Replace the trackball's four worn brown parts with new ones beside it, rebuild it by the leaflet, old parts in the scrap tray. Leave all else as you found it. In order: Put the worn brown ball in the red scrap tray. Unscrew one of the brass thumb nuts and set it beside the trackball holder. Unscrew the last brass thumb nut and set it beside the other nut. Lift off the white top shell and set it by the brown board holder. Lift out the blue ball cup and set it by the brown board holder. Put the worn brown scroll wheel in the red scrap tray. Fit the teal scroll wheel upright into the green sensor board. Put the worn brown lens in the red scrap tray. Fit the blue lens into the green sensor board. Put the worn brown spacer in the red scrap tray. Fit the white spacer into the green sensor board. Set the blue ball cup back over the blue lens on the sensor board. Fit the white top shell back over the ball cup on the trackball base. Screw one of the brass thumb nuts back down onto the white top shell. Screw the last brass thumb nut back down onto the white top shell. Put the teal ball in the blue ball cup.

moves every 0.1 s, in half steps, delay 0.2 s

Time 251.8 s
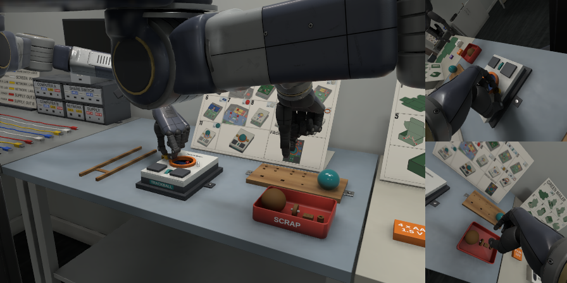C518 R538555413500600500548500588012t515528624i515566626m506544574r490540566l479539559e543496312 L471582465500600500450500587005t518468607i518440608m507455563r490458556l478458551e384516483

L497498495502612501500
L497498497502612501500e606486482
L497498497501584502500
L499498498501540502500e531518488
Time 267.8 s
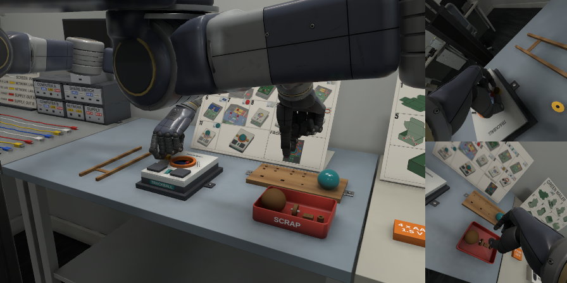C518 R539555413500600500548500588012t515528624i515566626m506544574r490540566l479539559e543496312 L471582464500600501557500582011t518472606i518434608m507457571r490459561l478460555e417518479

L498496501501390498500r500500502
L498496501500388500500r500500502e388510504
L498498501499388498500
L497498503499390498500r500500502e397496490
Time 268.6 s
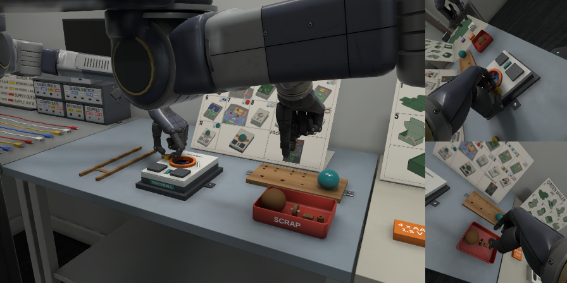C518 R538555413500600500548500588012t515528624i515566626m506544574r490540566l479539559e543496312 L471581465500600500412500548012t518472607i518434608m507456574r490459566l478461559e374515481

L498500499500442500500
L497500497500444500500e504456499
L495500494499446498500e494506498
L497498497499446498500e485554500
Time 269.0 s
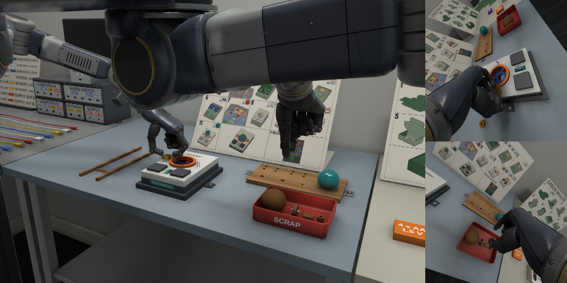C518 R538555413500600500548500588012t515528624i515566626m506544574r490540566l479539559e543496312 L471581466499600501401499510012t518472607i518434608m507456574r490459566l478461559e373504481

L498498499500446500500e489588497
L498500501502434501500e504612493
L496500501502416501500
L496502499500400500500t500495500i500505500
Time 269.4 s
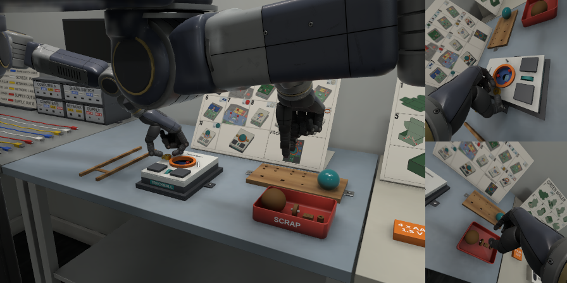C518 R538555413500600500548500588012t515528624i515566626m506544574r490540566l479539559e543496312 L471581465500600500407500463012t518472607i518434608m507456574r490459566l478461559e371519480

L498502499502392501500e605560505
L499502498501398502500i501505500
L497502497501418502500t500499500i501505500
L497504497501454502500t501500499i500502499m500500499
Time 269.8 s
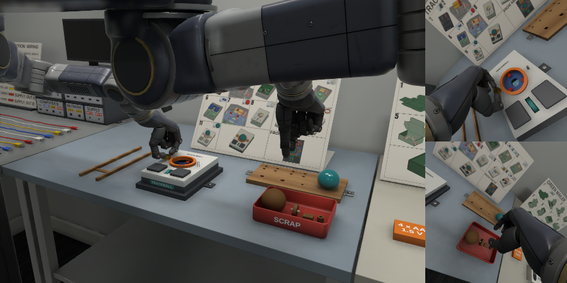C518 R538555413500600500548500588012t515528624i515566626m506544574r490540566l479539559e543496312 L470581465501600500450500413006t517468607i518438608m507456574r490459566l478461559e384531480

L498504499501504502500t501498498i500503498m500500497r500500498l501500498e501494502
L498504499499550502500r500500497e451470510
L498502499499584502500t501496499i501504499m500500497l501500497
L499502502499602502500m500500497r500500497e395448502
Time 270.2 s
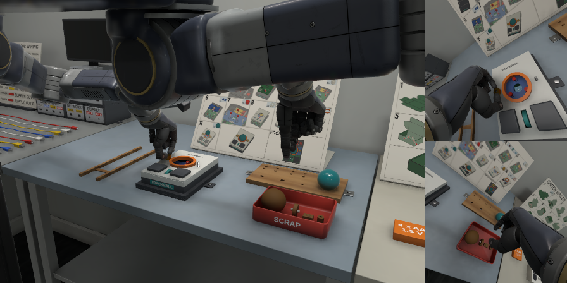C518 R539555413500600500548500588012t515528624i515566626m506544574r490540566l479539559e543496312 L470582465501600500467500406006t517468606i518439608m507456572r490459565l479461558e395536479

L500502500500604500500i501505498m500500497r500500497l500500498
L498504499500598500500m500500497l500499498e430426498
L499504498500584500500e461416503
L498502499500570500500i501506498m500500498r499499498l500499499
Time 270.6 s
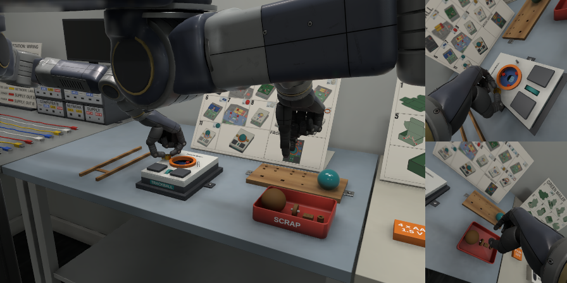C518 R538555413500600500548500588012t515528624i515566626m506544574r490540566l479539559e543496312 L471582465500600500413500451005t518468606i518439608m507456569r491459561l479460555e375526480

L498502499498562499500
L500502500498560499500t500496499i501507497m500500497r500499498l500499498
L500502500500562500500e510506503
L500502500501562498500t499495498i501507496m500500497r500499498l500499498e510522503
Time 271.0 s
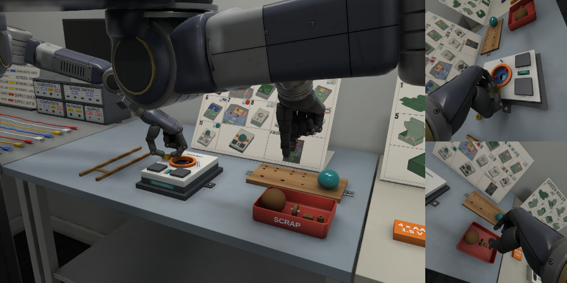C518 R538555413500600500548500588012t515528624i515566626m506544574r490540566l479539559e543496312 L471582465499600500400499507005t518468606i518439608m507456566r490459559l478459554e371510480

L500502500499564498500
L501502498500576500500
L501502496500592500500m500499499r500499498l500500499e560542510
L501502496498604499500
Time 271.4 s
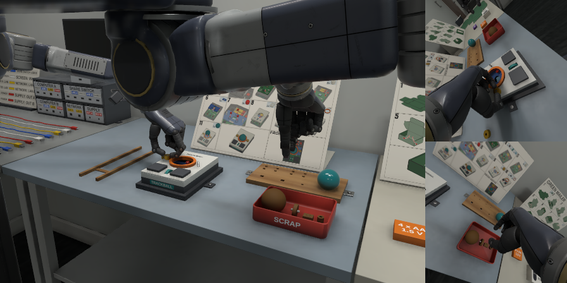C518 R538555413500600500548500588012t515528624i515566626m506544574r490540566l479539559e543496312 L471582465500600501412500547005t518468606i518439608m507456563r490458557l478458552e373515481

L501502496498610499500e603514510
L499502496500612500500
L500502494500612500500e613488499
L498502493499612502500
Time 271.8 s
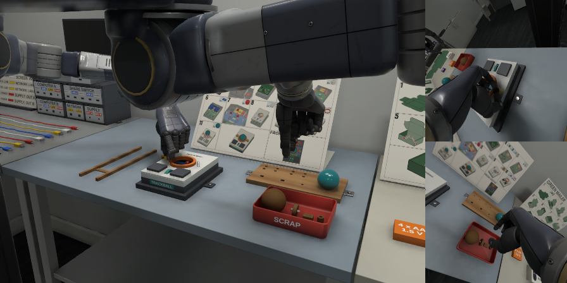C518 R538555413500600500548500588012t515528624i515566626m506544574r490540566l479539559e543496312 L471582465501600501479499598005t518467606i518439608m507455563r490457556l478458551e394521483

L497502495499614502500t499496499e608484482
L497500495499600502500t500498499i501504498
L497500495500576500500t500501500i500499500
L497500495498532499500t500502500i500498500e525492493
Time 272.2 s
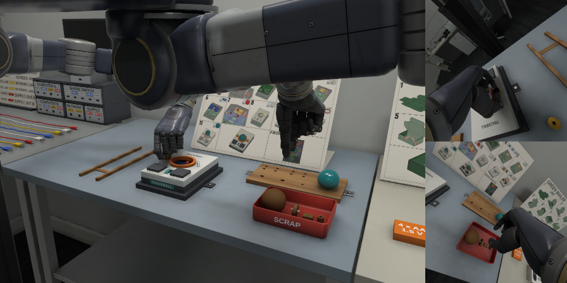C518 R539555413500600500548500588012t515528624i515566626m506544574r490540566l479539559e543496312 L471582464500600501556499583006t518468606i518439608m507455563r490457556l478458551e415517480

L499498498499484502500t499503500i499497500
L500498500500440500500t499503500i499496500
L499496502501408498500m500501502r500501502l500501501e426516517
L498496501498392499500i500498500m500501506r500502504l501502503
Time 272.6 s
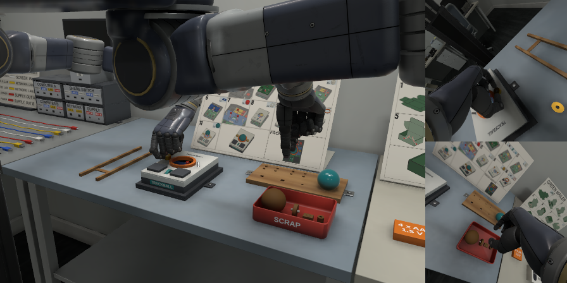C518 R539556413499600500548500588012t515528624i515566626m506544574r490540566l479539559e543496312 L472582464500600501551499586010t518470606i518436608m507455563r490457556l478458551e414518480

L498494501498388499500l501502506e398514511
L498496501498388499500t500500501m500500506r500501506l500500504e390504504
L498498501501390498500m499500506l500501503
L498498501501390498500r500500504l500500502e398496490
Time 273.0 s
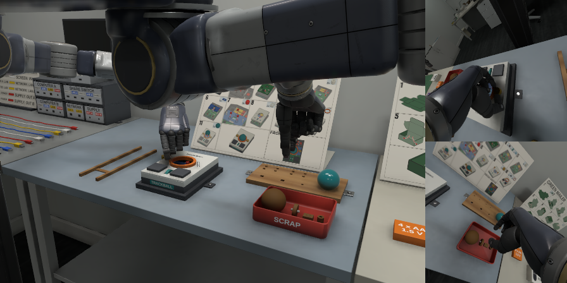C518 R538555413500600500548500588012t515528624i515566626m506544574r490540566l479539559e543496312 L472581465499600501482499598011t518471606i518434608m507456568r490459560l479460555e399520483

L498498501499392498500m500500503e412476488
L496498501499404498500r500500502l501500502e436446491
L496498499501426498500m500500501
L498498499501440498500r500500502e486432498
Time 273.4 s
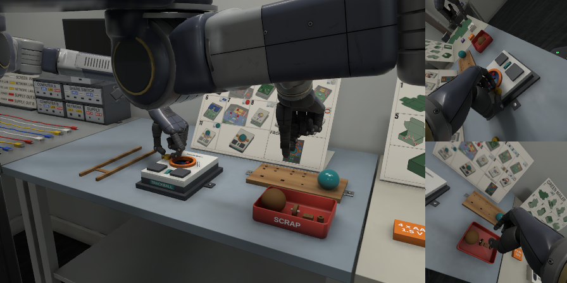C518 R538555413500600500548500588012t515528624i515566626m506544574r490540566l479539559e543496312 L471581465499600500416499555011t518471607i518434608m506456573r490459564l478460558e377518481

Re503506505 L498500499500444500500l500500501
L496500499500446500500e509444498
L495500494498448499500e501496498
L497498497498448499500e487546500
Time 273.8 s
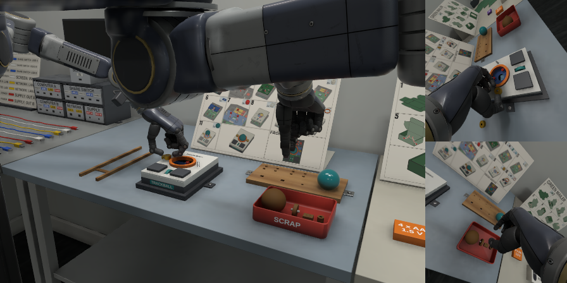C518 R538556413499600500548500588012t515528624i515566626m506544574r490540566l479539559e543497312 L471581465499600501400499507011t518471607i518434608m506456574r490459566l479461559e374500481

Re501496502 L498498499501448498500e485578500
L498498501502442499500e493600496
L496500501502422501500
L498502499500404500500t500496500i500504500
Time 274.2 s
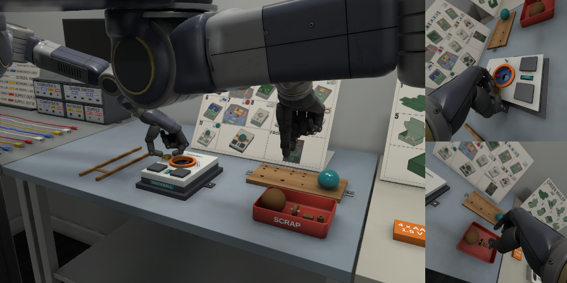C518 R538555413500600500548500588012t515528624i515566626m506544574r490540566l479539559e543496312 L471581465500600500404500473011t518471607i518434608m506456574r490459566l479461560e372509481

L499502498500394500500t500495500i501505500
L497502497501394502500i501505500e615558501
L497502497501412502500i501505500
L499504498501440502500t501502499i500501499
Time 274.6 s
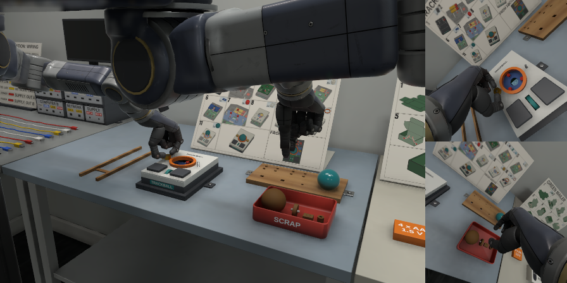C518 R538555413500600500548500588012t515528624i515566626m506544574r490540566l479539559e543496312 L470581465501600499445500416006t518468607i518438608m506456574r490459566l479461560e382528480

L498504499501488502500t501499498i500503498m500500498r500500498l500500498e519502499
L498504499501536502500t501498498m500500497r500500497
L498502501499576502500t500496499i500503499m500500497l501500497e420460509
L498502501500600500500m500500497r500500497
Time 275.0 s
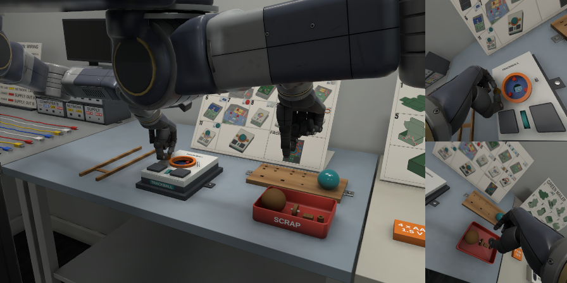C518 R539555413500600500548500588012t515528624i515566626m506544574r490540566l479539559e543496312 L470582465500600500465500406006t518468606i518439607m506456572r490459565l478461558e393533480

L499502502500604500500i501504499m500500497r500500497l501500498e399442497
L498502499500600500500m500500497l500500498
L500502500500588500500i501505498m500500497r500500497l500500498e454424499
L500502500500572500500t500496499i501507497m500500497l500499498e484418504
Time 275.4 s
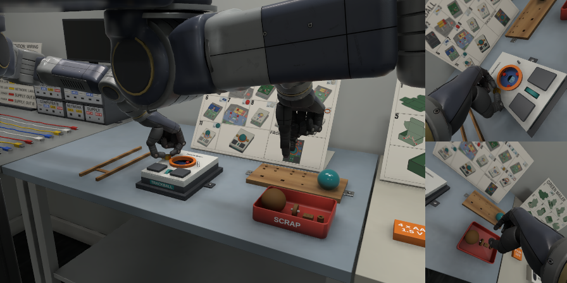C518 R538555413500600500548500588012t515528624i515566626m506544574r490540566l479539559e543496312 L471582465499600500411500454005t518467606i518439608m506456569r490459561l479460556e373521480

L500502500498562499500
L500502500498558499500t500495499m500500497r499499498l500499498
L500502500501558498500
L500502500501560498500e506524502
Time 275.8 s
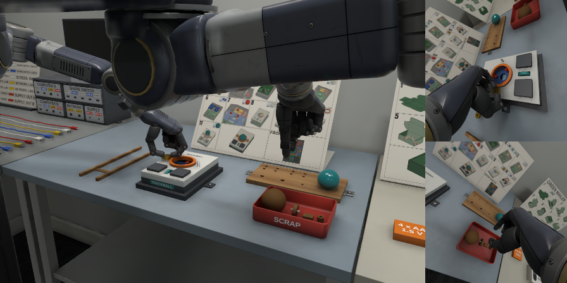C518 R538555413500600500548500588012t515528624i515566626m506544574r490540566l479539559e543496312 L471582465499600500400499497005t518467606i518439608m506456566r491459559l479460554e372508481

L500502500501560498500t499495498m500499499r500499498l500499498
L502502501500566500500e522548504
L502502499498582499500
L501500498498596499500e570540511
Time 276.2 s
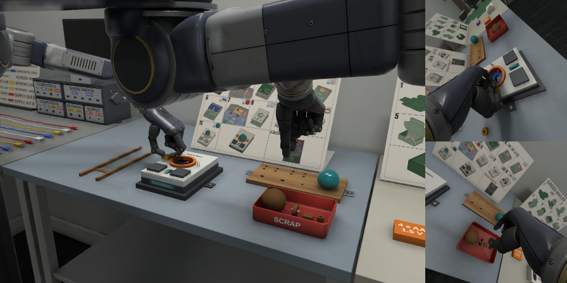C518 R538555413500600500548500588012t515528624i515566626m506544574r490540566l479539559e543496312 L471582465500600501408499540005t519467606i518439608m506456564r490458557l478459552e372512481

L501500496500606500500
L501502496500612500500e606506509
L502502494498612499500
L500500494500612500500e614492495
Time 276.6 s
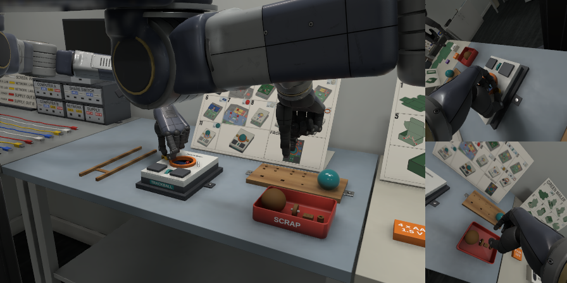C518 R538555413500600500548500588012t515528624i515566626m506544574r490540566l479539559e543496312 L471582465500600501467499595005t519467606i518439608m506455563r490458556l478458551e391520483

L500502494500614500500e608482487
L500502494499610502500t499497499i501506497r500499499
L497500495499590502500t500499500i501502499r500499500
L497500495498564499500t500501500i500499500r500501500e550488486
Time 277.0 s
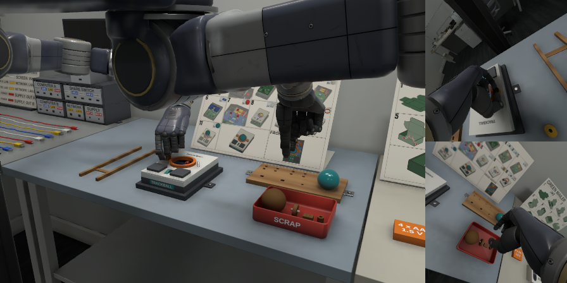C518 R538555413500600500548500588012t515528624i515566626m506544574r490540566l479539559e543496312 L471582464501600501539499592005t519467606i518439608m506455563r490458556l478458551e408518482

L499500496500536500500t500502500i500498500r500501500
L499500498t499504500i499496500
hold
Li500497500m500501503r500501502l500501501
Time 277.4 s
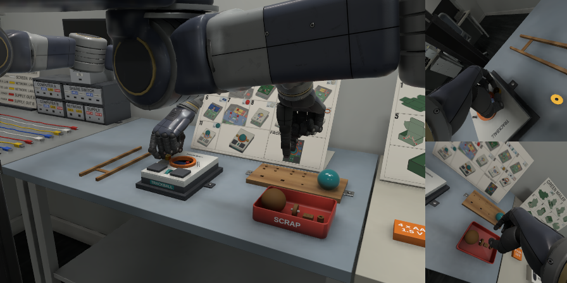C518 R539555413500600500548500588012t515528624i515566626m506544574r490540566l479539559e543496312 L471582464500600501572499570008t519470606i518437608m506455563r490458556l478458551e420515478

L499498498498496499500i500499500m500501506r500501504l500502505
L499498498498476499500m500500506r500501507l500501504
L498498499500452500500m500500506l501502504
L498496501500424500500m500500505r500500504l501501504e447510515
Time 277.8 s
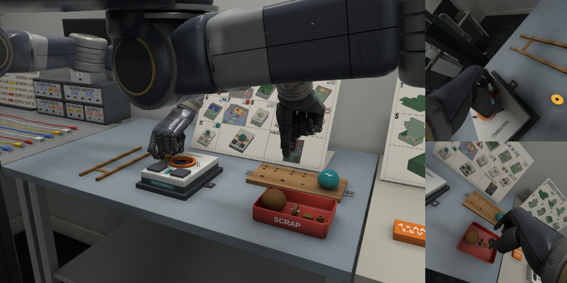C518 R539555413500600500548500588012t515528624i515566626m506544574r490540566l479539559e543496312 L471582464500600500569500572011t518472606i518435608m506456567r490459559l478460553e420516479

L499496502500402500500l501501504
L499496504500390500500m500500502r500500502e399512516
L498496501501388498500m500500501r500500502
L497496503501388498500m500500501l500500501e387506501
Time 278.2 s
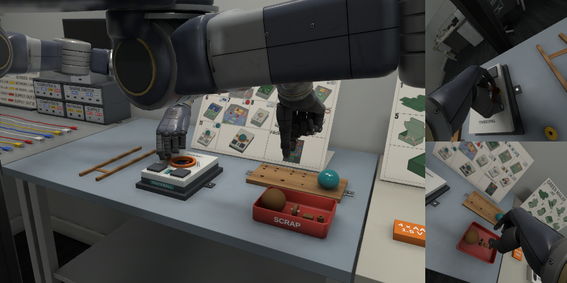C518 R538555413499600500548500588012t515528624i515566626m506544574r490540566l479539559e543496312 L472582464499600501515500599011t518472606i518435608m506456573r490460564l479461558e408518482

L498498501499390498500e389496494
L496500501499392498500
L496498501501396498500e420466488
L498496501501414498500e448442493
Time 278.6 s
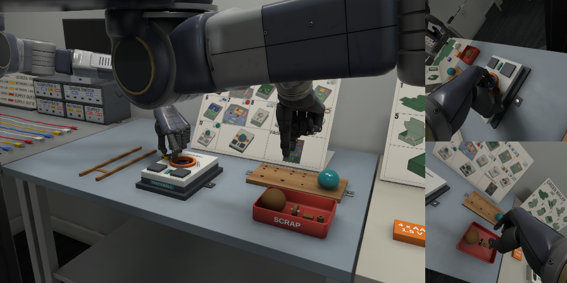C518 R538555413499600500548500588012t515528624i515566626m506544574r490540566l479539559e543496312 L471581465499600500430499571011t518472606i518435608m506456574r490460566l479461560e380518482

L498498499501434498500e482430497
L498500499500442500500
L496500499500446500500
L495500496501448498500e511448497
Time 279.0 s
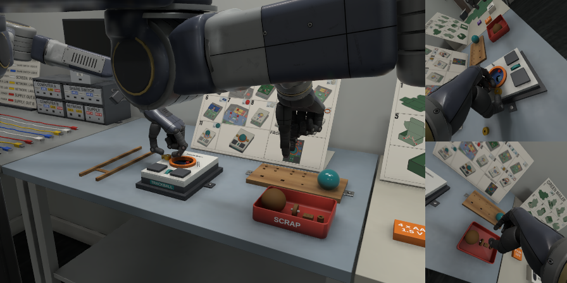C518 R538555413500600500548500588012t515528624i515566626m506544574r490540566l479539559e543496312 L471581465499600500404499528011t518472606i518435608m506456574r490460566l479461560e374508481

L495500496500450500500e500492500
L497500497498452499500e487544502
L498498499501452498500e485578502
L498498501500446500500e492602498
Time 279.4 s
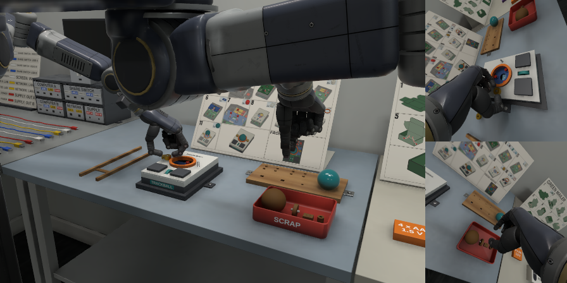C518 R538555413500600500548500588012t515528624i515566626m506544574r490540566l479539559e543496312 L471581465499600500401499486011t518472606i518435608m506456574r490460566l479461560e374502481

L498500501500426500500
L498502501502408501500t499497501i500504500
L498500499502398501500t499495501i500505500
L497502497502394501500i501505500e610558502
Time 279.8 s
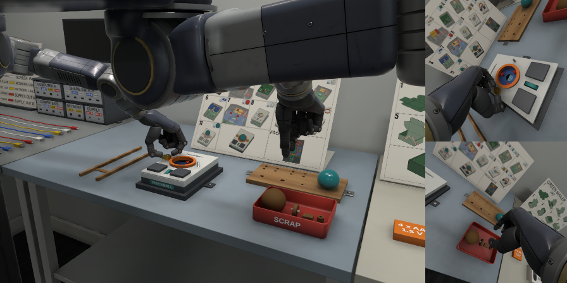C518 R538555413500600500548500588012t515528624i515566626m506544574r490540566l479539559e543496312 L470581465500600499416500445011t518472606i518435608m506456574r490460566l479461560e374517481

L497504497502410501500t500497500i501505500
L497504497501436502500t501502499i500501499
L499504498501484502500t502499498i500503498m500500499r500500499l500500499e525506499
L499504498499532502500t502498498i500503498m500500497r500500497l501500497
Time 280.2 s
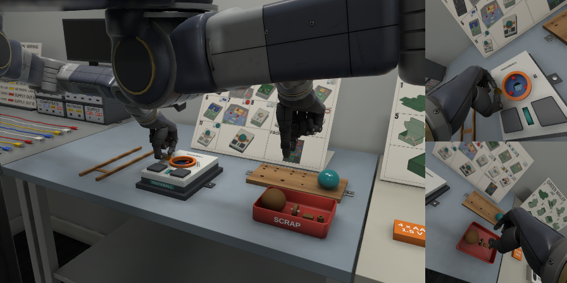C518 R538555413500600500548500588012t515528624i515566626m506544574r490540566l479539559e543496312 L470581465502600500471501404006t516469607i518439609m506456574r490460566l479461560e393531480

L498502499499572502500e424462509
L499502502499598502500t500497499m500500497r500500497
L499502502500604500500i501504498m500500497r500500497l500500498e401442495
L500502500500600500500i501505498m500500497
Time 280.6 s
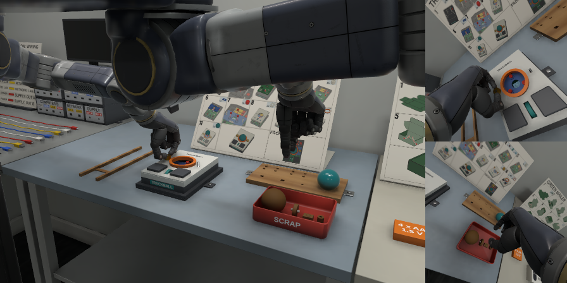C518 R538555413500600500548500588012t515528624i515566626m506544574r490540566l479539559e543496312 L470582465500600500443500418005t519468605i518439608m506456571r490460563l479461557e389528481

L500502500500586500500m500500497r500500497l500499498e453430496
L500502500498570499500t499497499i501506497m500500497r500499498l500499498e483422501
Re503506503 L498502499498558499500i501507497m500500497r500499498e501426498
L500502500501554498500m500500497r500499498l500499498
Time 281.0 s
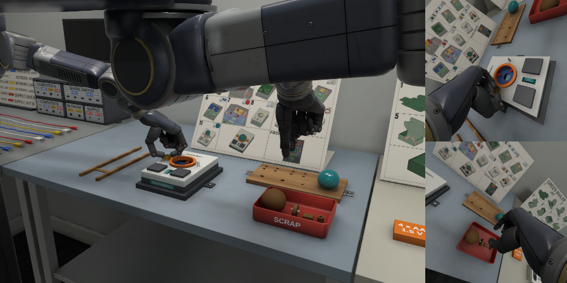C518 R538555413500600500548500588012t515528624i515566626m506544574r490540566l479539559e543496312 L471582465499600500402499478005t519468606i518439608m506456567r490459560l479460554e372510481

L500502500501554498500
L500500500500556500500t498496499m500499498r499499498l500499498e506514502
L500500500500556500500
L501502498500558500500
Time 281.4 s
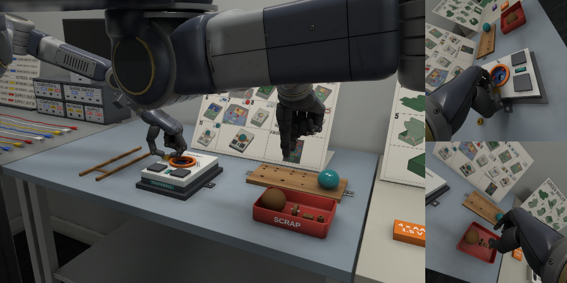C518 R538555413500600500548500588012t515528624i515566626m506544574r490540566l479539559e543497312 L471582465500600501402499519005t519468606i518439608m506456564r490458558l479459552e373505481

L501502498498570499500r500499499l500499499e522560504
L501502498498588499500
L501502496500600500500e578538511
L501502496500608500500
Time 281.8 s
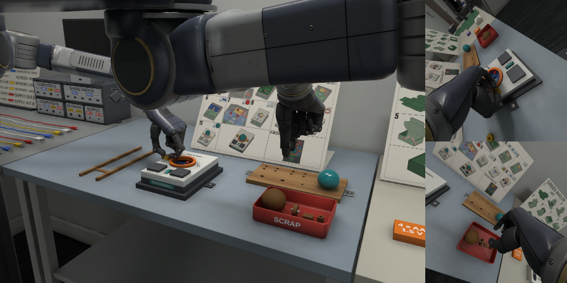C518 R538555413500600500548500588012t515528624i515566626m506544574r490540566l479539559e543497312 L471582465500600501419500558005t518467606i518439608m506455563r490458557l478458551e375514481

L502502494498612499500e611506506
L500502494498612499500
L500502494499612502500e614490490
L498502493499614502500
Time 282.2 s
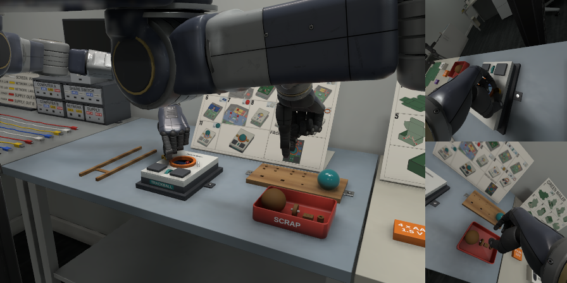C518 R538555413500600500548500588012t515528624i515566626m506544574r490540566l479539559e543497312 L471582465501600500486500599005t518467606i518439608m506455563r490457556l478458551e394519483

L497500495499604502500t499498499i501504498e592484480
L497500495499580502500t500499500i500501500
L499500496500542500500t500501500i500499500
L499500498500492500500t500503500i500497500
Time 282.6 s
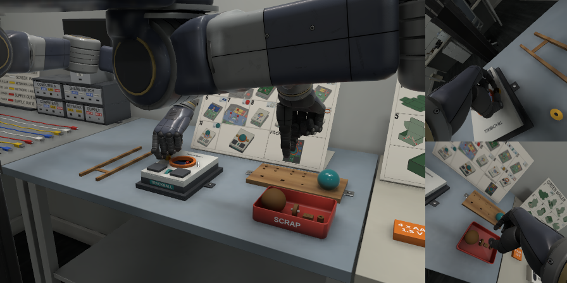C518 R539555413500600500548500588012t515528624i515566626m506544574r490540566l479539559e543497312 L471582464500600500559500581005t518467606i518439608m506455563r490457556l478458551e415516480

L498498499500448500500t500505501i500496500e466506511
L498496499500414500500t500503500
L499494502500396500500i499498500m500501504r500501502l501502502e411512517
L498494501498390499500t499500500m500500506r500502506l500501503
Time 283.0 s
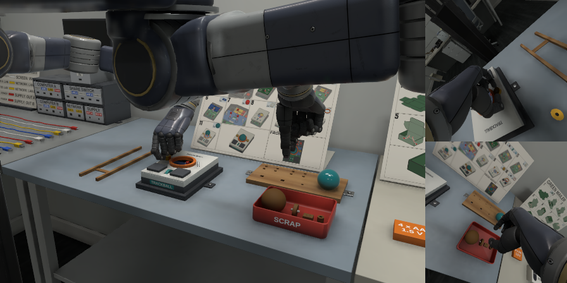C518 R538556413500600500548500588012t515528624i515566626m506544574r490540566l479539559e543497312 L471582464500600501546499589011t518471606i518436608m506455563r490457556l478458551e415516480

L498496501498388499500m500500506r500501505l501502506e389506506
L498498501499388498500m500500506r500501503l500500504
L498498501501390498500m500501505r500500502l500500502e398492492
L498498501501392498500r500500502l500500502e407470489
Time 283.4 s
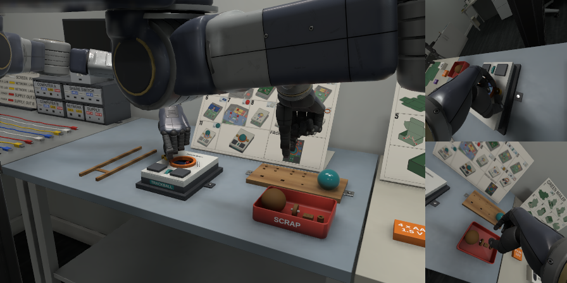C518 R538555413500600500548500588012t515528624i515566626m506544574r490540566l479539559e543497312 L471581465499600501456499590011t517472606i517434608m506456570r490459561l479460556e388519483

L498498501499402498500r500500503
L496498499499424498500m500500501e462438493
L496498499501442498500r500500502l500500501
L498500499502448501500l500500501e507420498
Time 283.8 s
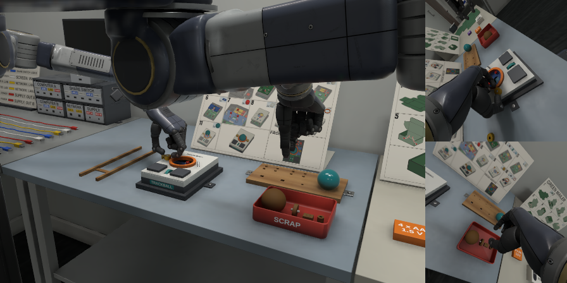C518 R538555413500600500548500588012t515528624i515566626m506544574r490540566l479539559e543497312 L471581465500600500410500544011t517472606i517434608m506457574r490459564l478460558e375513481

L498502499500448500500r500501501
L497498497498452499500e520442496
L495498494498454499500l501501501e504494499
L497500497500454500500e482546505
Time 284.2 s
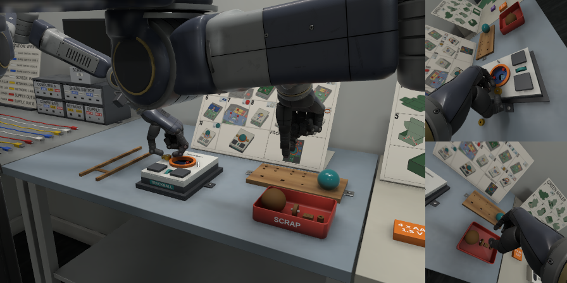C518 R538555413500600500548500588012t515528624i515566626m506544574r490540566l479539559e543497312 L471581466500600501400499507011t517472606i517434608m506457574r490460566l478460559e376496481

L498500501501454498500e480576504
L498498501501450498500
L498500499502430501500
L498502499502412501500t500498500i500503499
